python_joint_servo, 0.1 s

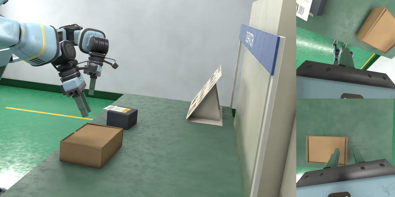R joints 142 34 -117 110 -97 62 -110, 548 -142 202, 42 5 -91, 13 -99 0, 40. L joints 126 52 -98 109 105 -79 63, 467 210 182, -4 -21 -98, 14 -97 20, 0. Torso joints 421. Base. Camera 870 -1271 552, -10 97 -24, 99 12 9
right.servo_j([2.481, 0.590, -2.048, 1.918, -1.690, 1.080, -1.916])
right.gripper.move(0.040)
left.servo_j([2.193, 0.902, -1.714, 1.904, 1.834, -1.385, 1.108])
left.gripper.move(0.000)
torso.move(0.421)
base.move(0.000, 0.000, 0.000)

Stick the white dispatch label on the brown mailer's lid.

right.servo_j([2.475, 0.581, -2.048, 1.903, -1.686, 1.078, -1.922])
left.servo_j([2.188, 0.900, -1.715, 1.889, 1.836, -1.386, 1.095])
base.move(-0.013, -0.008, 0.036)
